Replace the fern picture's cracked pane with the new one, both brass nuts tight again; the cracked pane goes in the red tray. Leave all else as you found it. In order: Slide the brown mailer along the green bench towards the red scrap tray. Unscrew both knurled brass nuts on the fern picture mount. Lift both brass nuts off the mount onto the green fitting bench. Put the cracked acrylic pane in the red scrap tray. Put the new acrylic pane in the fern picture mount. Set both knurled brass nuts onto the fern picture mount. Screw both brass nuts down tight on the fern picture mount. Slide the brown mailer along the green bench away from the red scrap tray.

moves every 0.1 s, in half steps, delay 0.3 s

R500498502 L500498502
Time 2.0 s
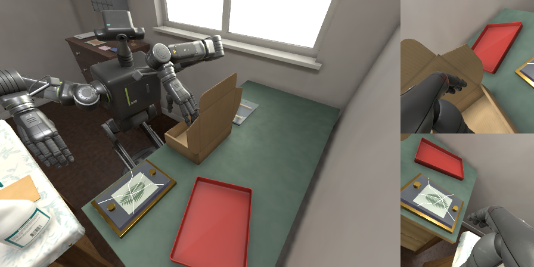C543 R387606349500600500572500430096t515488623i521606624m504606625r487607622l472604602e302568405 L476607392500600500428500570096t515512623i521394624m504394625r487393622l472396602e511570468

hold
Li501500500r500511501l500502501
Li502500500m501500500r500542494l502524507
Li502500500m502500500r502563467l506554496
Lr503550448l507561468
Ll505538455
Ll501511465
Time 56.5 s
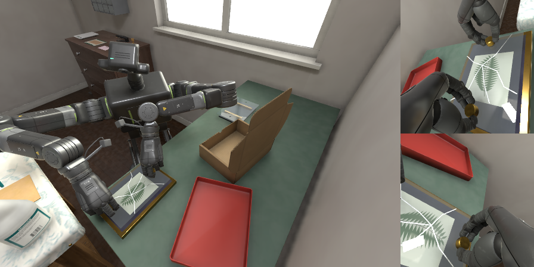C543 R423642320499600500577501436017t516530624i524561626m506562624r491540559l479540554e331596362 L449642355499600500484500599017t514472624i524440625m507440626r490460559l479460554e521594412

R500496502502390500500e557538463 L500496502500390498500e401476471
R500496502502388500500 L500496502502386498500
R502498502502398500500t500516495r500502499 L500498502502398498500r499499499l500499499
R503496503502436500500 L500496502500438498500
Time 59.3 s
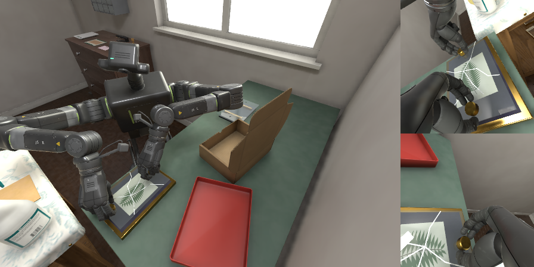C543 R423642320500600500516500401027t515525625i524567625m506568625r490541564l478540557e338595359 L450642355501600501551499586028t515475624i524432625m506432625r490459564l478460558e529599416

R501498504500616502500e615464499 L500498502500616500500
R499500506500616502500e611458512 L499498504498616500500
R499494504500590502500 L497496505498590502500
R501494504500548502500 L498498502500548502500
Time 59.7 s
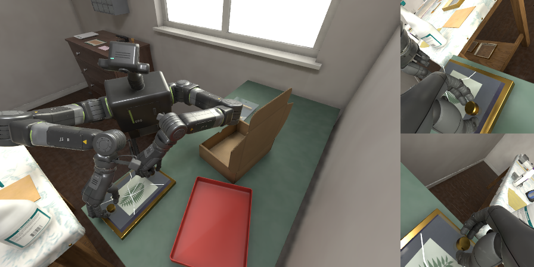C543 R423642319501600500454500411027t515525625i524568625m506568625r490540566l479539559e356587356 L450642354501600501592499539028t515474624i524432625m506432625r490460566l479461560e528615411

hold
hold
hold
R500498502500494500500t500504500i499497500m500497500 L500498502500496498500t500497500i500503500m500503500
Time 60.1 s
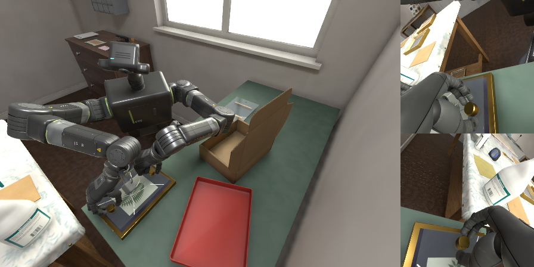C543 R423642320500600500412500452027t515525625i524568625m506568625r490540566l479540559e372582358 L450642355499600500598501480028t515474624i524432625m506432625r490460566l479461560e518619403

R500498502500490500500t500506500i499495500m500495500 L500498502500490498500t500495500i500508500m500508500
R500498502500478500500m500495500 L500498502500478498500i500504500m500507500
R500498502500462498500t500505500i500499500m500495500e474494504 L498498502498462500500t500496500i499500500m500499500
R500496502500434498500t500504499i500498499m500498499 L500498502498434500500t500498499i499502499m500502499
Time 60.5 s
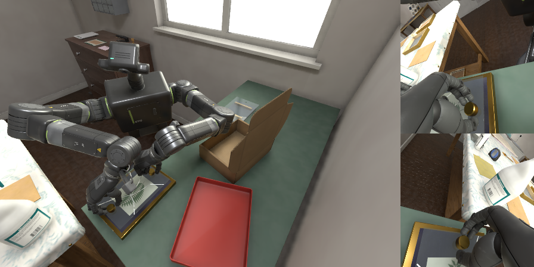C543 R423642320499600500413499452026t515526625i524567625m506567625r490540566l479540559e372582358 L450642355500600500598500481026t515474624i524433625m506432625r490460566l479461560e518619403

R500496502500408500500t501510497i499494498m500496498r500500498l500500498 L500496502500406500500t501492498i499506499m500505498r500500499l500500498
R500494502500394500500t501512496i499493498m500495497r500500497e410510508 L501494504500394500500t502486496i499510498m500509497r500500497
R500494500500392500500l501500497 L498494502498392500500t502484495i499510497l501500497
R500492502500392500500t501513496i499492498m500493497r500500497 L498494502498392500500t503484495m499508497r500500497e519438531
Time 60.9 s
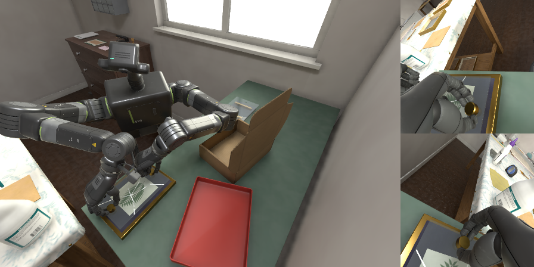C543 R423642320500600500433500426019t515530625i524565625m506564626r490540566l479540559e366581358 L449642354501600500599499514020t514471624i524435625m506436625r490460566l479461560e523618406

R500492502500394498500t501516495i499491498m500492497r500500497l501500498 L498494502498392500500t503484495i498509497r500500497l501499497
R498494502500392498500t501517495l500500498e412548512 L498494502498392502500
R498494502500390498500r500500497l500500498 L498494502498390502500t503483495r500500497l500500498
R498494502500392498500l500500498 L498494502500392500500r500499497l500500498
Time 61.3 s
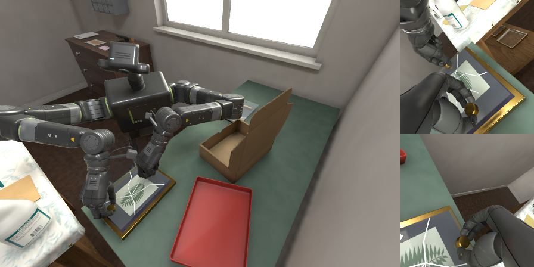C543 R423642320499600501499501400017t516531624i524564625m506563625r490540562l479540556e348585360 L449642355501600500565499576017t514470624i524438625m506438625r490460562l479461556e530610414

R500494502500398498500e461548501 L498494502500396500500e429444467
R500494502500402498500t500516495i498490497r500501497l500501498 L500494500500400500500r500499498l500499498
R502494502498402498500e499562478 L500494502500400498500
R502496502500400500500 L500496502500400498500e408464465
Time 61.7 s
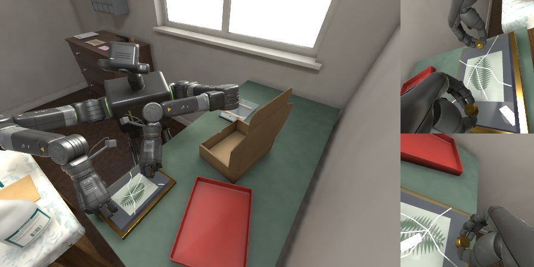C543 R423642320499600501565501424017t516532624i524564626m507563625r491540559l479540554e332595362 L449642355500600500499500600017t514470624i524438625m505438625r490460559l479460553e524598412

R500498502500396500500r499501499l500501499e539556463 L500496502500394498500r500499499l500499499e399448478
R501492504500390500500 L500494502500390500500e391440488
R499498506500388500500 L501496504500388500500
R503494503500398498500t502516494i499491497r500502499 L501492504500398500500t504483495r499499499
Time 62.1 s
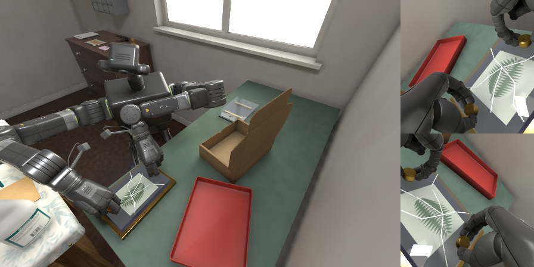C543 R423642319499600501598501480017t515532624i524563626m507563625r491541557l479541552e331605359 L449642354500600500438500578017t514470624i523438625m505438625r490459557l479459552e509590406

R503494503500436498500 L501492504502436500500
R503492503 L499492504502474500500
R501490506498496502500
R501492506
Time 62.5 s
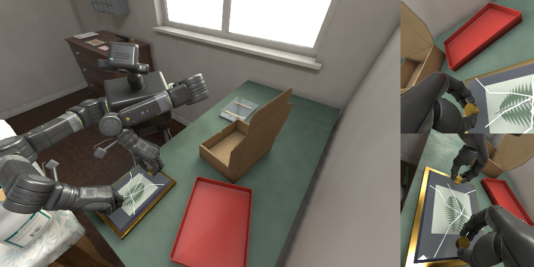C543 R423642319500600501588499547017t515531624i524563625m507563625r490543556l478542551e343611352 L449642354500600499402501521017t514470624i524438625m505438625r490458556l478459551e491583402

hold
hold
hold
L500496502
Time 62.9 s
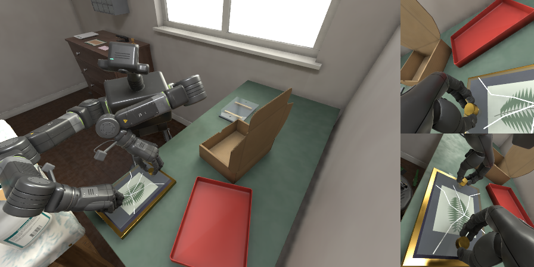C543 R423641319500600500586500552017t515531624i524562625m507563625r490543556l478542551e346611351 L449641355501600500401501515017t514469624i524438625m505438625r490458556l478459551e489584402

R501496504 L501498504
hold
hold
L500494502
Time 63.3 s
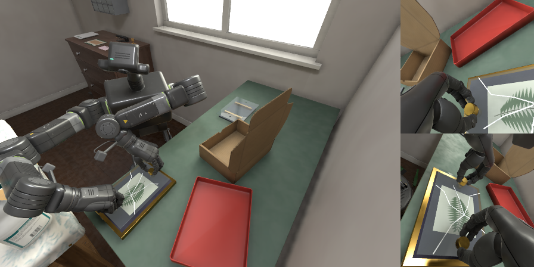C543 R423642319500600500586500551017t515531624i524562625m507563625r490543556l478542551e346611351 L449642355501600500401501516017t514469624i524438625m505438625r490458556l478459551e489584401

hold
R500494502500504500500t501510498i499496499m500496499 L500494502500504500500t502491498i499505499m500504499
R501494504500510500500t500501500i500499500m500499500 L500494502500510500500t500499500i500501500m500501500
R499494504500532500500t500499500i500501500m500501500 L500494502500532500500t500501500i500499500m500499500
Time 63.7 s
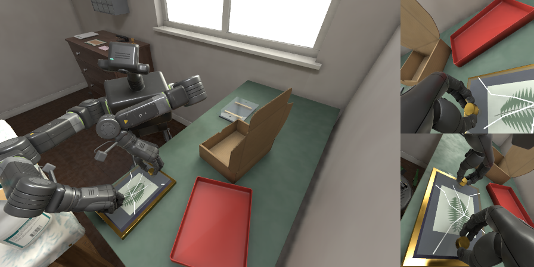C543 R423642319500600500586500551017t515531624i524562625m507563625r490543556l478542551e346611351 L449642355500600500401500516017t514469624i524438625m505438625r490458556l478459551e489584401

R499494504498570500500t500499500i500502500m500501500 L500494502500568502500t500501500i500499500m500499500e540478524
R498496502498598500500t501499500i500503500m500502500 L501496504500598502500t500502499i500498499m500498499e566472538
R499496504498608498500t501498500i500503500m500502500 L501498504500610500500i500498499m500498499
R500500502500610498500m500503499e450474532 L501500504500610500500t500503500i500497500m500497499
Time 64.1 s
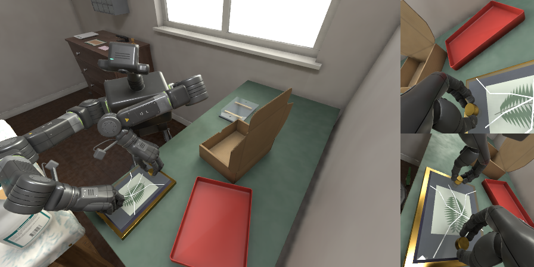C543 R423642319500600501590500544020t514529625i524563625m507563626r490543556l478542551e344611351 L449642354501600500403500524019t514471625i524436626m505437626r490458556l478459551e490584402

R502500502500608498500i500502500 L502500502500606500500m500498500
R502500502500606500500 L502498502500606502500i500498500r500501501l500501501
R501498504500606500500t500499500r500499502l501498503 L503500503500606502500i500499500r501503503l500501504
R500498502500604500500r500498506l500498505e528458498 L501500504500604502500t501500500m501499500r500502506l500501503
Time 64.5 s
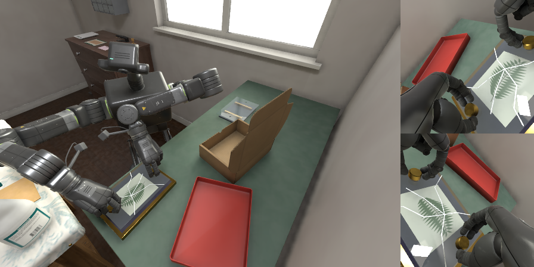C543 R422642319499600500595501469025t515527625i525567625m507567625r490543556l478542551e331608358 L449641354500600500447500585025t514474624i524433625m505433625r490458556l478459551e504581409

R502498502500604500500i499500500r500498504l500499504 L501500504498604502500l501501506
R502498502500606500500r500498506l500500502 L500498502500604502500r500500503
R500498502500606500500r500499505l500500502e580452484 L502500502500604502500r500500502l501501504
R500498502498606500500 L500500500500604502500r500500502
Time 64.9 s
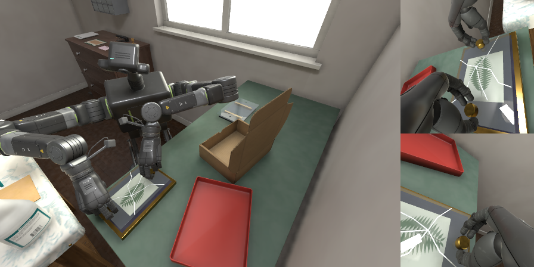C543 R422642319500600501553501415027t515526625i524568625m507568625r490542560l478540555e332601360 L449642355501600501515499599028t514475624i524432625m506432625r490460561l478460555e522591414

R500498502500608502500 L500498502498606502500r500500502e499598467
R501498504500612502500r500500501l500500502 L500498502500610502500r500500502
R501500504502614502500e615458499 L502500502500614500500
R501502504502616502500e617442517 L500500502500616500500
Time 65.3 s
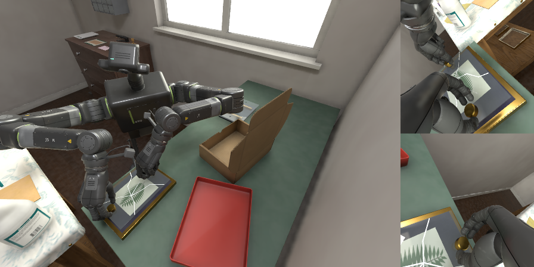C543 R423642319501600500485500401027t515526625i524568625m507568625r490540565l478540557e345592357 L449642354501600500575499566028t515475624i524432625m506432625r490460564l479461559e530604415

R499496504500594502500l501500501e597450521 L499498504498594502500
R499494506500552502500 L497498505498554502500
R499496504
R500498502500502500500 L498498502500502498500
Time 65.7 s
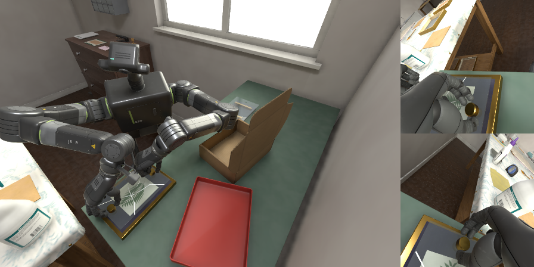C543 R423642319501600500421500439027t515526625i524568625m507568625r490540566l478540559e365584357 L449642354500600500600500497028t515475624i524432625m506432625r490460565l479461559e523617406

R500498502 L500498502
hold
Rt500503500i500497500m499498500 Lt500498500i500503500m500502500
R500498502500496500500t500505500i500495500m499492500 L500498502500496500500t500492500i500505500m500508500
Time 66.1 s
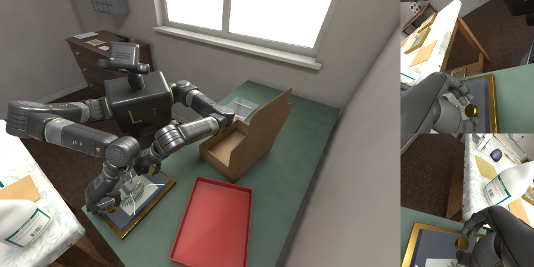C543 R423642319500600500413500450027t515526625i524568625m507568625r490540566l479539559e371581358 L449642355500600500598500482028t515475624i524432625m506432625r490460565l479461559e519618403

R500498502500490500500t500505500i500495500m500490500 L500498502500490500500t500495500i500505500m500509500
R500498502500478500500t500500499i500494500m500495500e488496503 L500498502500478500500t500501500i500505500m500505500
R500498502500462500500t500502499i500499499m500500499 L498498502500462498500t500499500m500501500
R500496502500434500500t500509498i500497499m500498499r500500499l500500499 L500498502500434498500t501491498i499502499m500502499
R500496502500408500500t501516496i499495498m500495498r500500497l500500497e423504505 L502496502500408500500t502484496i499504499m500505498r500499498l500500498
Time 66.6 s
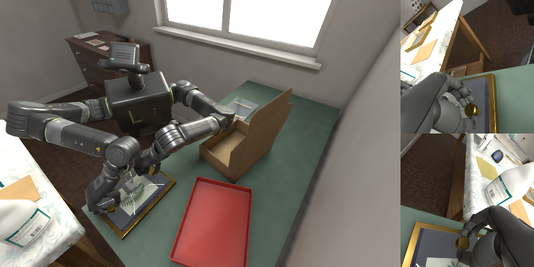C543 R423642319500600500415500448020t515529625i524564626m506563625r490540566l479539559e371581358 L449642354500600500599500485020t515472625i524436625m506437625r490460565l479461559e519618403

R500494502500394500500t500513497 L500494502498394500500i499504498r500500497l501500497
R500492502500390498500r500500497l501500497e400520510 L498494502498390500500i499506498m500507497r500500497
R500494502500392498500t500514496i499493498m500493497r500500497l501501498e400532510 L498494502498392500500t502486496i499507497m499508496r500500497l501499497
R498494502498394498500t501516495i499492497m500492496r500500497l501501498 L498494502498394502500t502483495i499508498m499509496r500500497
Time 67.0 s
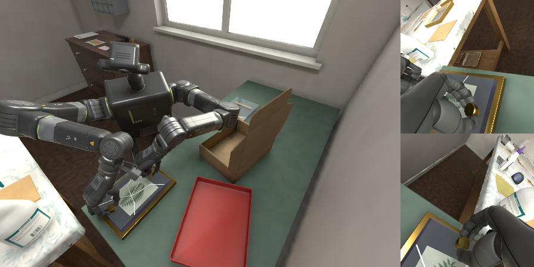C543 R423642319500600501442500419018t516530624i524563625m506562625r490540565l479540558e362580359 L449642354501600501597499525018t514471624i524438625m506438626r490460565l479461559e526616409

R500494502498394498500t501517495i499491497m500491496r500500497l500500498 L498494502500392502500t502482495l500500498
R500494502500392500500r500500497l500500498e424552509 L498494502500390500500r500499497l500500498
R500494502500394500500l500500498 L500494502500392500500l500500498
R500494502500396498500 L500494502498396498500
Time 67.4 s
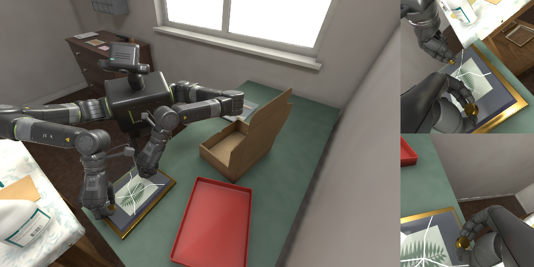C543 R423642319500600501510501401017t515530624i524563625m506562625r490540561l479540555e343586361 L449642354501600500556499583017t515470624i524438625m506438625r490460561l479460555e530605415

R500494502500398498500r499501498l500501498e480566484 L500496500500396498500t503482494i498508497r500499498l500499498e416450466
R500496502500396500500 L500494500500394498500
R498500502500394500500e523564466 L500494500500392500500e404464466
R500500502500390500500i498492498r500502499 L500496502500390500500m500509496r499499499l500499499e397464472
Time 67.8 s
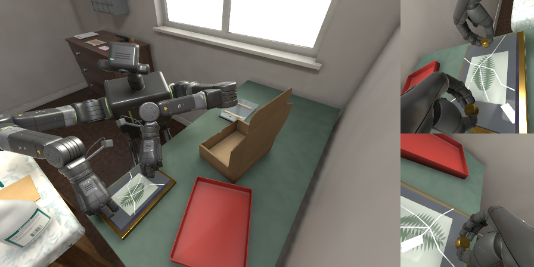C543 R423642319499600500573501431017t515531624i524562625m507562625r491540558l479540552e331596362 L449642355500600500489500599017t514470624i524438625m506438625r490459558l479460553e520594411

R500500502500388500500 L500494502500388500500
R503498503500388500500 L501494504502388498500
R503498503500414500500 L501496504502414500500
R503496503500454500500 L501496504502452500500
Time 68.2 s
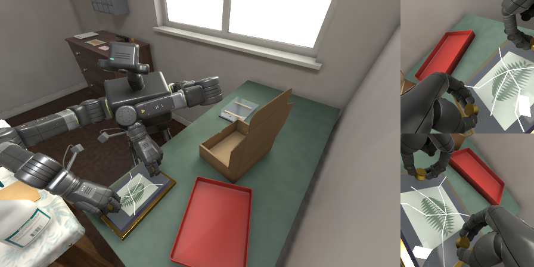C543 R423642319499600500600501494017t515531624i524562625m507562625r490541556l478541551e334607357 L449642354499600500427500568017t514470624i523438625m506438625r490458556l478459551e502586405

hold
R501494504498498500500t502511497i499495499m499494498 Lt501485496i499507498m500507497r500499500
Ri499495498r500501500 Lt501488497i499506498m500506498
Ri499494498
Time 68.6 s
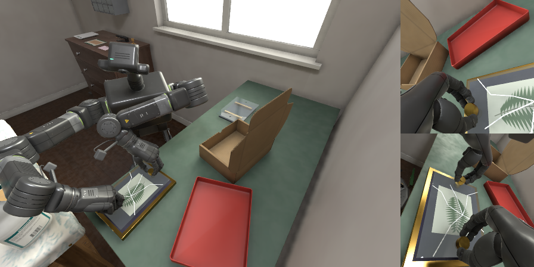C543 R423642319500600500588500548017t515530624i524562625m507562625r490542556l478541551e346611351 L449641354500600499402500520017t515470624i523438625m506438625r490458556l478458551e490586401

hold
R500494502 L501496504
R500482502500502500500 L501486504
R508472498500508500500 L501478506500502500500
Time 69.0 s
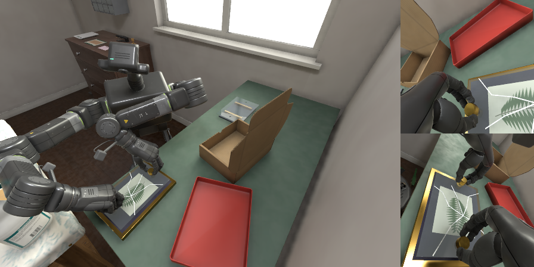C543 R423641319500600500586500550017t516530624i524563625m506562625r490543556l478541551e346610351 L449641354500600500401500517017t515470624i524438625m506438625r490457556l478458551e490586401

R528472490500528500500e511480502 L510474518500510500500
R550482478500550500500e516478500 L520480532500520500500e533470527
R571494468500568500500e522480499 L530490551500532500500e549452546
R582500463500578500500t500513496i498493498m500493497e528480498 L536500562500540500500e558446559
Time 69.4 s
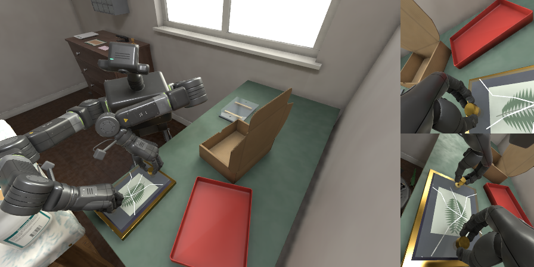C543 R423639319500600500587500549017t516530624i524563625m506562625r490543556l478541551e346609351 L449639354500600500402500518017t515470624i523438625m506438625r490457556l478458551e490585401

R585504460498584500500t500515496i498492498e536474498 L538508567500544500500t500486496m500507497e566464555
R585504458498584498500t500517494i498491497m500492496e545468498 L536516562502540502500t500484495i499507498m500508497e567488542
R580512462498582498500t500517495e551470499 L527528547502532502500t501482494i499508497m499509496
R568522466498574498500e551472501 L517538529500522500500i499508498
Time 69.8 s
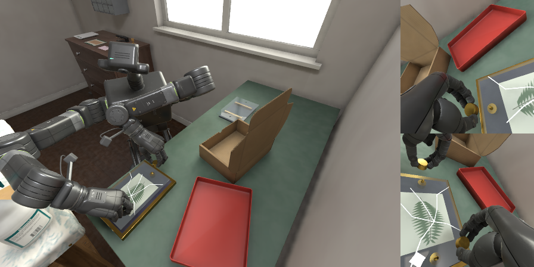C543 R435638313499600501599501510017t516530624i524563625m506562625r490543556l478541551e350605351 L454638363501600500407501536017t515470625i523438625m506438625r490457556l478458551e498577409

R545536480498554498500m500492497e537484500 L507542515500514500500t501483495
R523546491498536498500e518494500 L501538506t500488497i499506499m500507498
R508550498500522498500 L501534504500504500500i499506498
R502544502500516500500t500512497i499495499m500495498 L498528502
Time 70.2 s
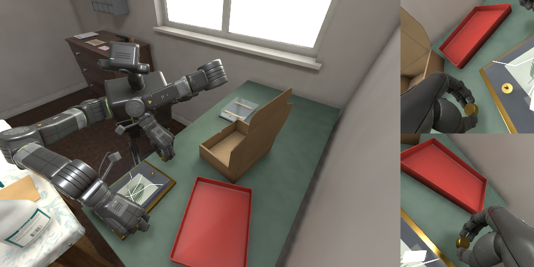C543 R450640305499600501591501458017t515530624i524562625m506562625r490543556l478541551e360599351 L459643372500600500417500556017t515470624i524438625m506438625r490457556l478458551e509576415

R500530502 L500518502500502500500
R501514504 L500510502
R501504504i499494498m500494498
hold
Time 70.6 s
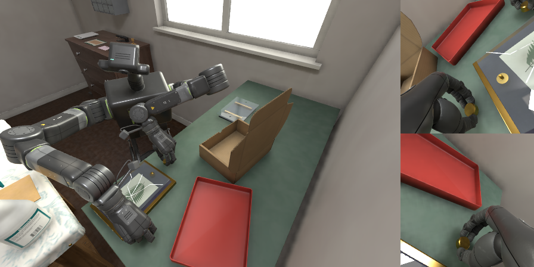C543 R453649304500600501582500443017t515530624i523562625m506562625r490543556l478541551e362599350 L460650372500600500419500559017t515470624i524438625m506438626r490457556l478458551e510580413

hold
Rt501511497 Lt501488497m500506497
R500498502t500505499i500497499m500497499 Lt500494499i500502500m500503499
Rt500499500i500501500m500501500 Lt500501500i500499500m500500501
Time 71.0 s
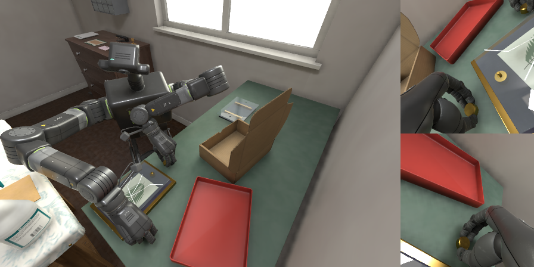C543 R453652304500600500580500440017t515530625i524562625m506562625r490543556l478541551e362599350 L459652372500600500420500560017t515470624i524438625m506438626r490457556l478458551e510580412

Lm500499500
Rt500499500i500502500m500502500 Lt500502500i500498500m500498500
Rt500498500i500502500m500502500 Lt500502500i500498500m500498500
Rt500497500i500504500m500504500 Lt500503500i500497500m500497500
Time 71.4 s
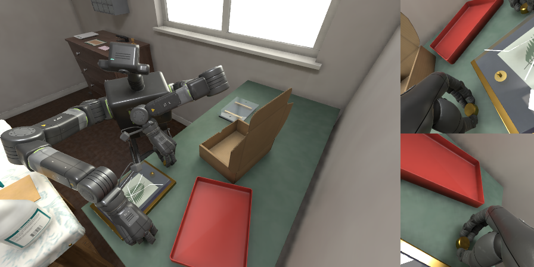C543 R453652304500600500580500440019t515529625i524563625m506563625r490543556l478541551e362600350 L459652372500600500420500560019t515471625i524437626m506438626r490457556l478458551e510580412

Rt500492500i500509500m500509500r500500503l500498502 Lt500508500i500492500m500489500r500500503l500501501
Rt500488500i500513500m500513500r500498506l500498505 Lt500512500i500487500m500482499r500500504l501502505
Rt500485500i500516500m500516500r500499504l500499504 Lt500515500i500483500m500479499r500502506l500501504
Rt500487500i500512500m500513500r500497504 Lt501512500i500487500m500485499r500501503l500501503
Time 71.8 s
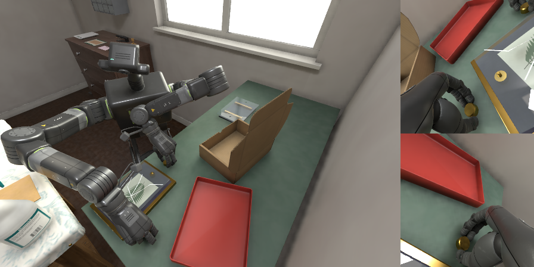C543 R453652304500600501580501441026t515526625i524567625m506567625r490543556l478541551e362600350 L459652372500600500420500560025t514475625i524434625m506435626r490457556l478458551e510580412

Ri500507500r500498504l501500502 Lm500494500r500503504l500500502
Rt500494499 Lm500500501r500502504
Rt500494499l500500502 Ll501500502
Rt500493499r500501502l500500502 Lm500502500r500500502
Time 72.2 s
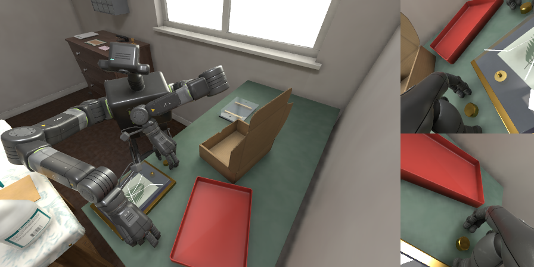C543 R453652304500600500580500441056t515513625i524584626m506584625r490540562l478540555e362600350 L460652372500600500420500560061t515490625i524416626m506413625r490458562l478460555e510580412

Lr500499501l500500502
Rt501494500l500500502 Ll500500502
R498490502t501494500 L500490502
R499478504 L500478502
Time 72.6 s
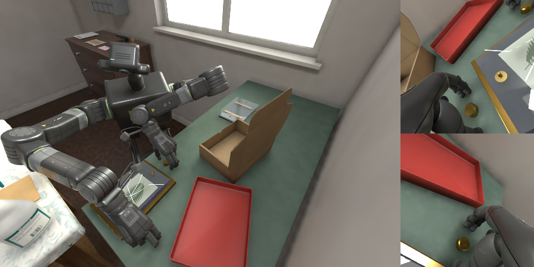C543 R453652304500600500580500441060t514510624i524585626m506586625r490540566l479539558e362600350 L460652372500600500420500559063t515492625i524415626m506414626r490460566l479461557e510580412

R499466504 L500466502
R499460504 L500460502
R500456502 L500458502
R500456502t500502500 L500456502
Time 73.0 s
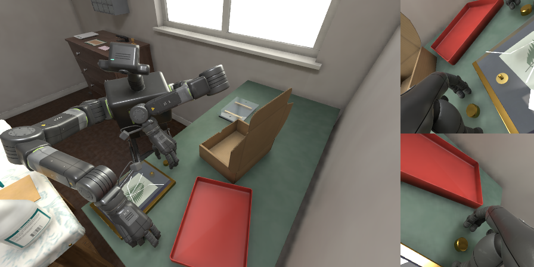C543 R453650304500600500580500441063t515507624i524585626m506586625r490541566l478539560e362599350 L460650372500600500420500560062t515492625i524415626m506414625r490460566l478461559e510580413

R500460502t500503500e507484505 L500460502
R500464502t500503500e508484508 L500464502
R500472502 L500474502
hold
